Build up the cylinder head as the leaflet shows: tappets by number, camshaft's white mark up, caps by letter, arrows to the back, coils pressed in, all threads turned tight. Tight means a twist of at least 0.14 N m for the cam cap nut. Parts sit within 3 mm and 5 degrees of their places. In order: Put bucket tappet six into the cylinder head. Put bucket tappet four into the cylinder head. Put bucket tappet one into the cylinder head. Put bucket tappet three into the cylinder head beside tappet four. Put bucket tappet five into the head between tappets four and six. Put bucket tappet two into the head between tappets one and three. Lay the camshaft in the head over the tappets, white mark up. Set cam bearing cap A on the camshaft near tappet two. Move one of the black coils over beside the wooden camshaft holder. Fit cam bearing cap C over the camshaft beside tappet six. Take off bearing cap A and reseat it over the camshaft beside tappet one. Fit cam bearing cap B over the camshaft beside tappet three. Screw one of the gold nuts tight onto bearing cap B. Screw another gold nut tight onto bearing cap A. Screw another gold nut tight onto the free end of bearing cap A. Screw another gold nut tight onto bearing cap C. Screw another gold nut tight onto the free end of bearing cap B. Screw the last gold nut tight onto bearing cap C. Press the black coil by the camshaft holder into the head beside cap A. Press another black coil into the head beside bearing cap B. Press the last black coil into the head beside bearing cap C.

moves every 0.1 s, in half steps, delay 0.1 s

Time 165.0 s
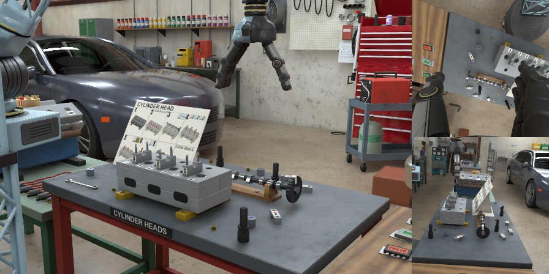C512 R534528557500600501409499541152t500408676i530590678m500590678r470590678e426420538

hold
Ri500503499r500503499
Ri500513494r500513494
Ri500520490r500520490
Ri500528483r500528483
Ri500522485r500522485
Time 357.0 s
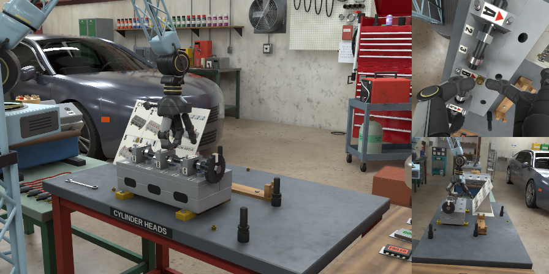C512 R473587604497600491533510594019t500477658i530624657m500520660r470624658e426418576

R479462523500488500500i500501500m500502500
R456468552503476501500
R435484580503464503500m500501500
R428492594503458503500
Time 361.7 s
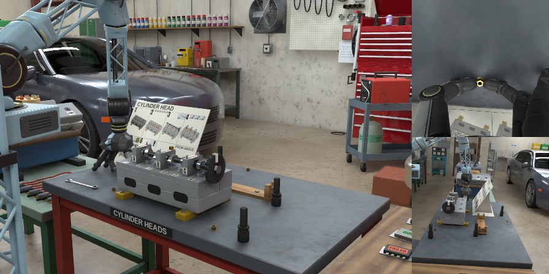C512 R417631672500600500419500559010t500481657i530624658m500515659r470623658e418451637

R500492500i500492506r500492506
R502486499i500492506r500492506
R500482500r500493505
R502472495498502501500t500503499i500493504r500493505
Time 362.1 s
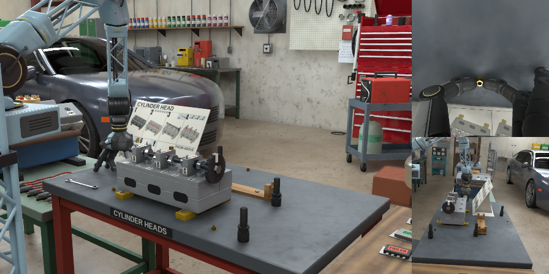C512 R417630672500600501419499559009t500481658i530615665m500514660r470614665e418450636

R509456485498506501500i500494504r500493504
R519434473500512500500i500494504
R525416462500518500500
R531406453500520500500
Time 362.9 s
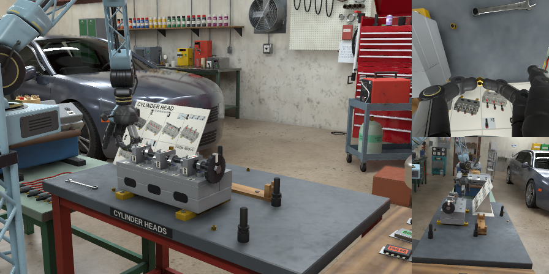C512 R426599659500600501434500575009t500482658i530606671m500514660r470605670e419426608

R545416434498528501500
R550432426498534501500
R557452417499538503500
R561478411499540503500
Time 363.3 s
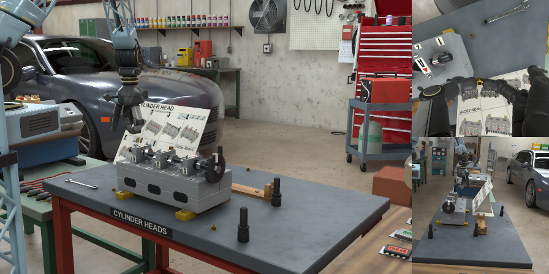C512 R433583647501600500448500585009t500482658i530606671m500514660r470605670e414413587

R561498411500540500500
R554508424499536498500
R539510441498526501500
R526510463498516501500
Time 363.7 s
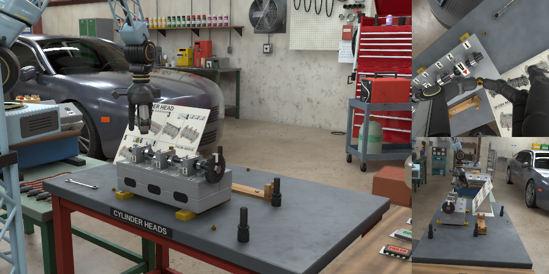C512 R446579628500600501475499597009t500482658i530606671m500514660r470605670e414410576

R511512485
R501510497
R498508501499500498500
R500506500
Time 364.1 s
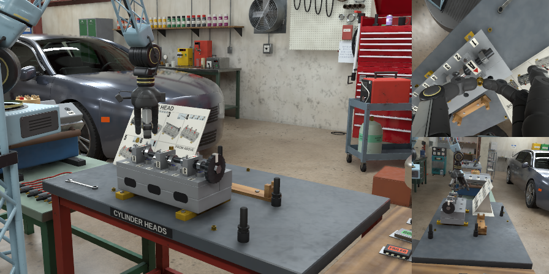C512 R450581622499600500485500599009t500482658i530606671m500514660r470605670e417411575

R500504500
hold
hold
R499512503
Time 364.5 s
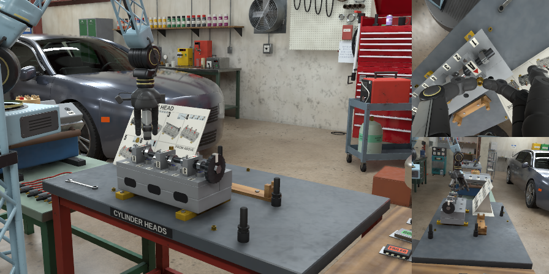C512 R450582621500600500485500599009t500482658i530606671m500514660r470605670e417411576

R500520504
R500520504
R500512500
R500508500
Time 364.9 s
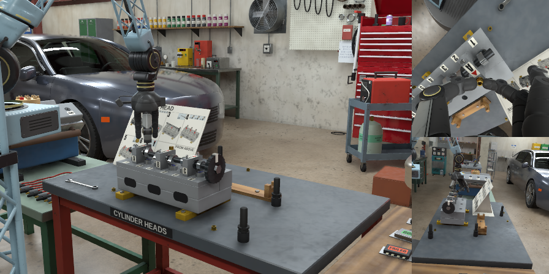C512 R450585622500600500485500599009t500482658i530606671m500514660r470605670e419413578

R501508502
hold
R498504501
hold
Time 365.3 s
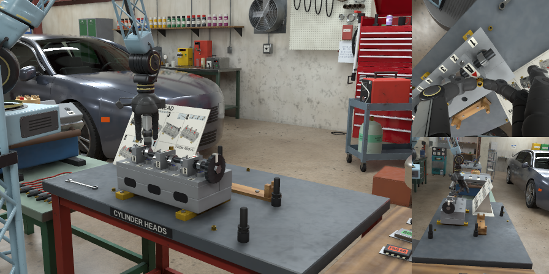C512 R451587622500600500485500599009t500482658i530606671m500514659r470605670e420414579

hold
R500504500
R500506500
hold
hold
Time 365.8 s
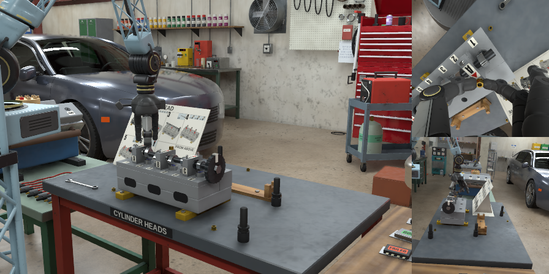C512 R450587622500600500485500599009t500482657i530606671m500514659r470605670e420414579

hold
R476496505496500500500t500501500m500498500
R461490505493500499500t500500501m500499500
R490492487t500500499m500501500
R535496469t500499499
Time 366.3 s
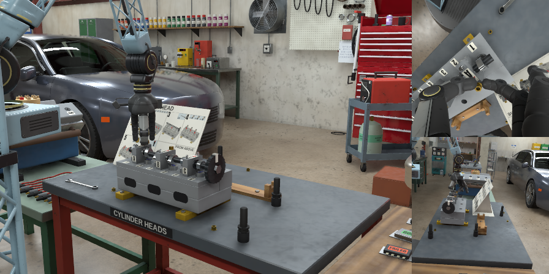C512 R447587622500600498485502599008t500481658i530606671m500513659r470605670e417413582

R556500488i500509494m500504500r500509494
R548500522t500499500i500511493r500511493
R504502537m500494497
R464500534i500507494m500499499r500508495
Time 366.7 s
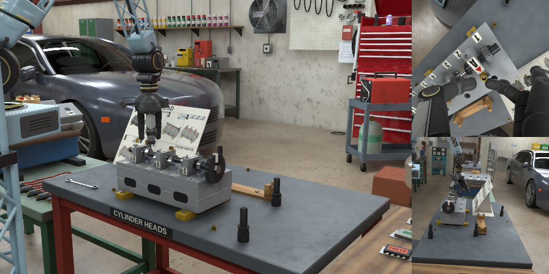C512 R454586620501600497485503599016t500481657i530610668m500520661r470609668e420415580

R446498500i500506495r500507495
R442502468r500505496
R473502459t500506498m500500501
R531500470i500504497r500502498
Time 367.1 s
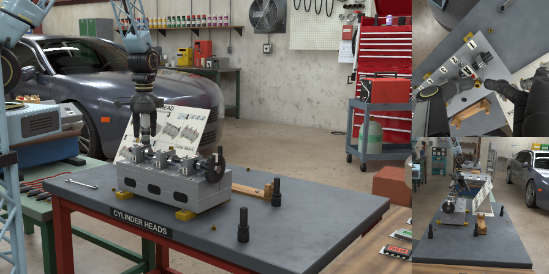C512 R447586622501600497485503599016t500478659i530620662m500517659r470621660e417413582

R556502501t500501500r500502498
R555500529i500502498r500502498e532518500
R509502537i500502498m500493497e514512514
R465498531i500503497m500498499r500501499e487500520
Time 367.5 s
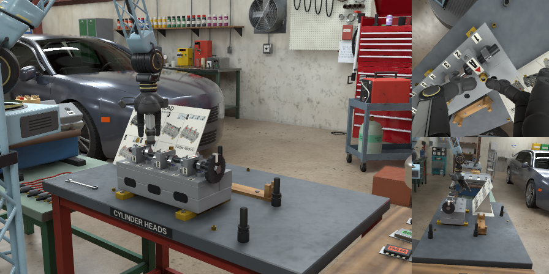C512 R454586622501600497485503599015t500480658i530622660m500519661r470623658e421415580

R444498501
R447500470i500504496
R489500463500500500500t500507497
R535500469r500501500
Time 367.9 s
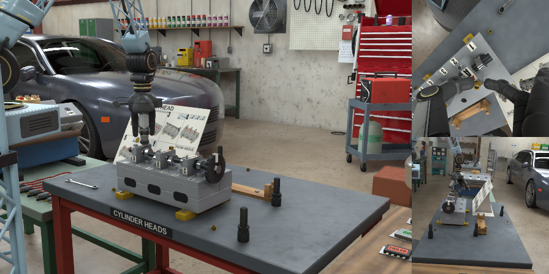C512 R446586622501600497485503599016t500478659i530622660m500517660r470624657e417413581

R556502499t500501499i500505496
R548500528
R505500539i500503497m500493497
R463500532m500498499
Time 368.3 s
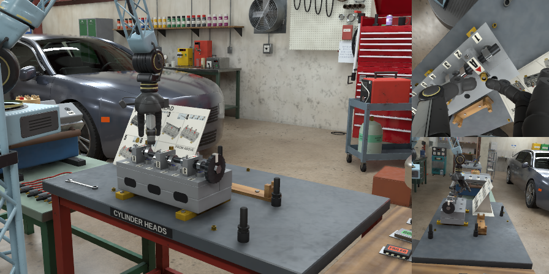C512 R455586622500600497485503599015t500480657i530624657m500519661r470625657e421415579

R446500500
R442502469t500503499
R475502460t500506498
R530500468
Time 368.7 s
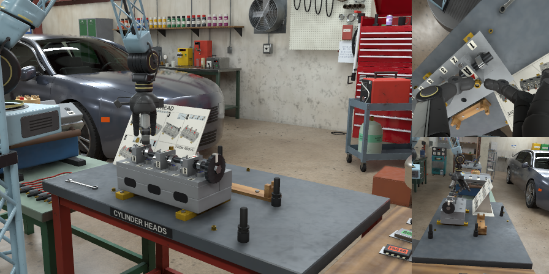C512 R447586622500600497485503599016t500478658i530625656m500517660r470625657e417413581

R556502499t500501500
R557500529m500497500
R513504538m500494498
R466500533
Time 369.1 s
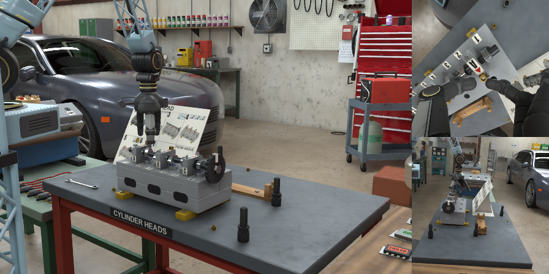C512 R454586622500600497484503599015t500480658i530625656m500519660r470625657e421415579

R444498501m500499500
R442502468
R475502460t500507497
R531500470t500504498
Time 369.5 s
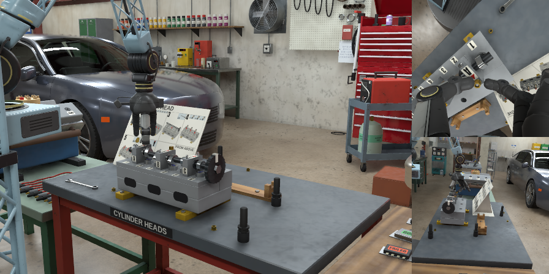C512 R447586622500600497485503599016t500477659i530625656m500517660r470625657e417413581

R556502499t500501499
R557500529m500497500
R513504538m500494498
R466500533m500498499
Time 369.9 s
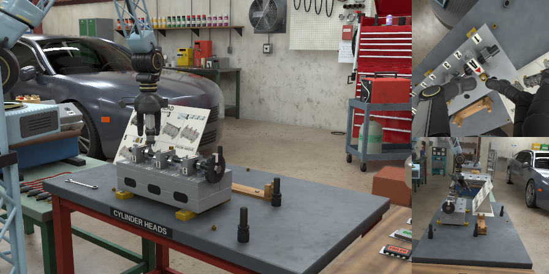C512 R454586622500600497484503599015t500481657i530625656m500519661r470625657e421415580

R444498501t500500501
R442502468t500503499
R465502456t500506498
R526498468
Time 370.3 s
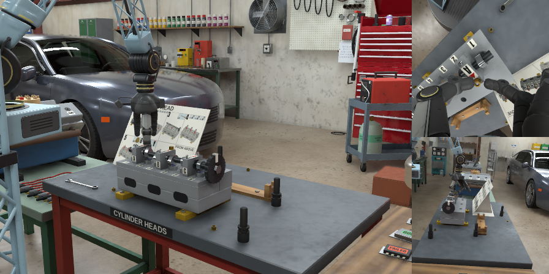C512 R447587622500600497484503599016t500478659i530625656m500517660r470625657e417413581

R549502499t500501500
R550500527
R531504522
hold
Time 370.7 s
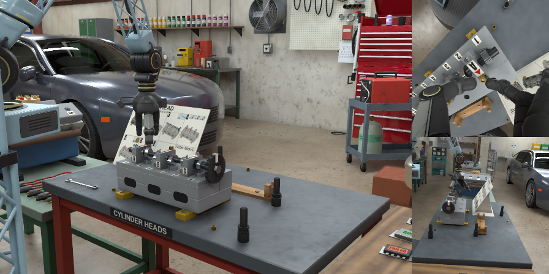C512 R453586621500600497484503599015t500481658i530625656m500519660r470625657e420414580

R496498500
hold
hold
hold
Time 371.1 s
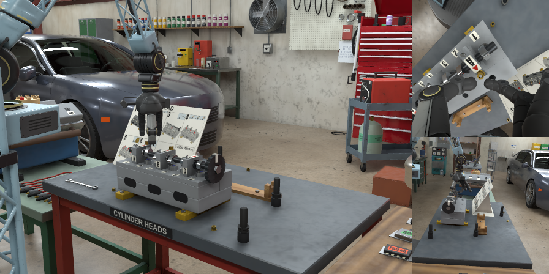C512 R454587622500600497485503599013t500480658i530625656m500517660r470625657e421415580

hold
hold
R483500516
R465498525
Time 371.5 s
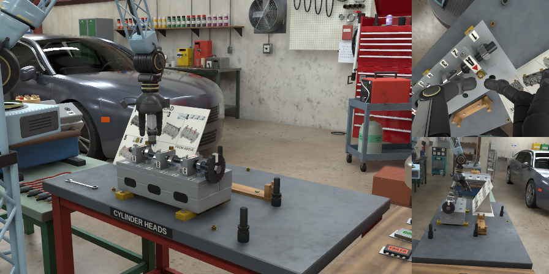C512 R454587622500600497485503599013t500480658i530625656m500517660r470625657e421415580

R456498503
R455502475t500505497
R492502464t500507497e498494479
R537500468t500503499e519504473
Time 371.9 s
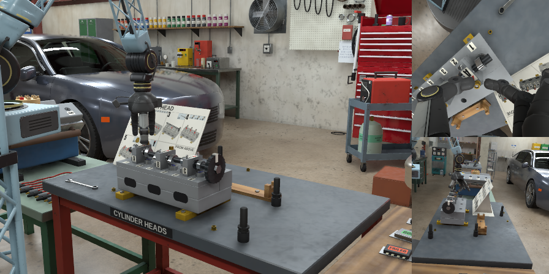C512 R446586622500600497485503599016t500478659i530625656m500517660r470625657e417413582

R555500497t500501500e529512486
R550500527e526518507
R508502540m500492497e506510521
R464500534m500498499e484498524
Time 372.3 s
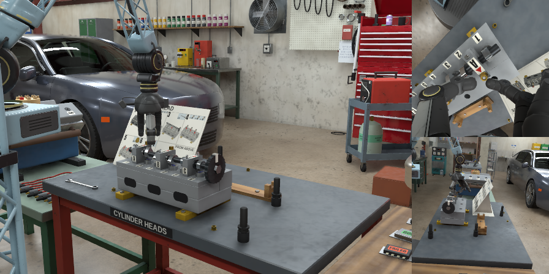C512 R455586621500600497485503599015t500481658i530625656m500519661r470625657e421415579

R446498500e472488511
R443502467e476484495
R482500462t500507497e491490484
R533500469t500503498e514502477
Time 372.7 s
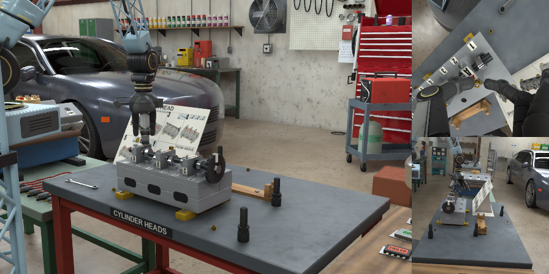C512 R447586622500600497485503599016t500478659i530625656m500517660r470625657e417413581

R556502499t500501499e528514489
R552500528e526518505
R507502538t500499501m500493498e508510519
R464500534m500498500e485498526
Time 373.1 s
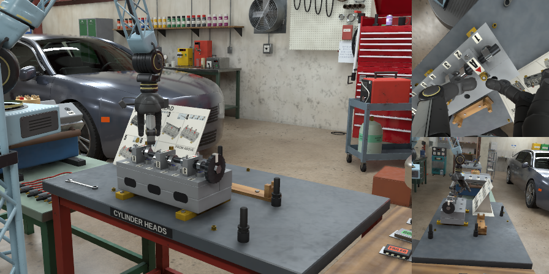C512 R455587622500600497485503599015t500481657i530625656m500519660r470625657e421415579

R453498502e477488512
R458502470t500504498e482486492
R489502461t500507497e493492483
R525500466e511500478
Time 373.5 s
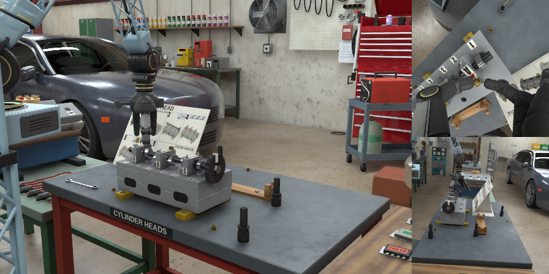C512 R449586623500600496485504599018t500476660i530625656m500517660r470625657e418414581

R544500497t500501500e521510489
R545502527m500494498e525518507
R507502538m500492496e506510521
R464500534m500498499e484498524
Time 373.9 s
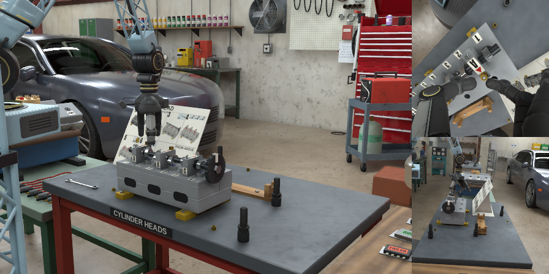C512 R453586620500600497485503599017t500480658i530625656m500521662r470625657e421415579

R453498502e478488509
R455502469t500503498e482486492
R470504452t500505497e491490484
R512498467e503496481
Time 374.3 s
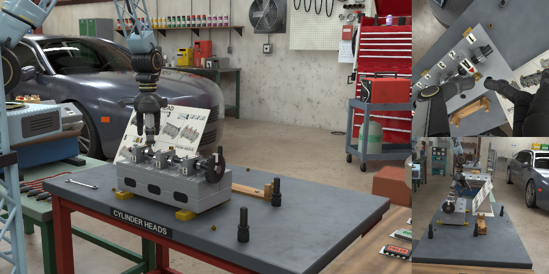C512 R450587622500600496484503599016t500478659i530625656m500517660r470625657e419414581

R543500500t500501500e520508492
R547502526e524516505
R506500536m500493498e508510519
R463500532m500498499e484498524
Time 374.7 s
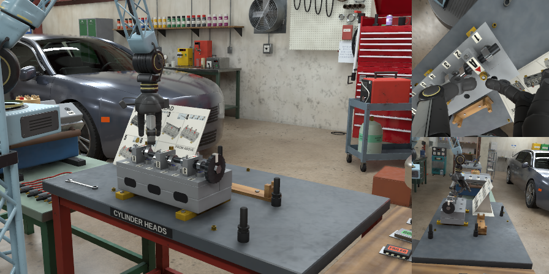C512 R455587622500600497485503599015t500481658i530625656m500519661r470625657e421415580

R453500502e477490512
R456504470m500501500e482488492
R470504454t500505498e493492483
R514498466e505496481
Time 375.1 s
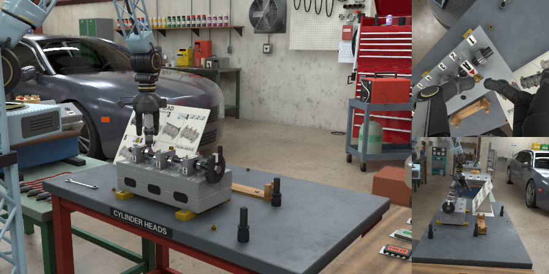C512 R449587622500600496484503599016t500478659i530625656m500517660r470625657e418414581

R538500498t500501499e519506492
R541502522m500495499e522514506
R523502521m500493498e514512507
R506500510m500497499e503504503
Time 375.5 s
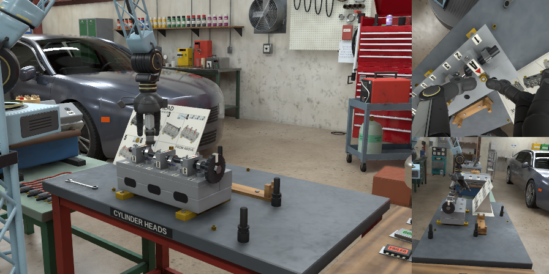C512 R453586620500600497484503599017t500481658i530625656m500521661r470625657e421415580

R498500501m500499500
hold
hold
hold
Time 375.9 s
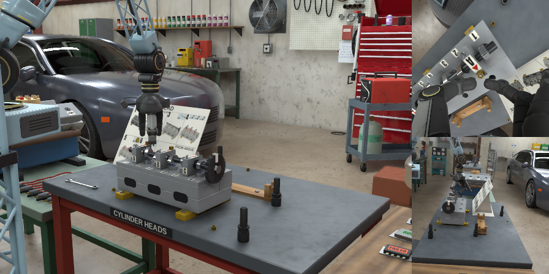C512 R454587622500600497485503599013t500480657i530625656m500517660r470625657e421415580

R500500496500528500500
R499500492500554500500
R499500492500562500500
R497500493497558499500
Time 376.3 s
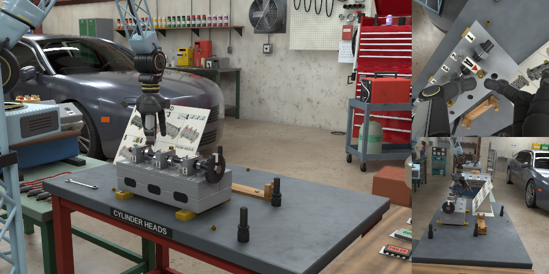C512 R454587622500600497505503600013t500480657i530625656m500517660r470625657e420415581

R487500501494536500500
R478500509488514503500
R484500509
R493502505
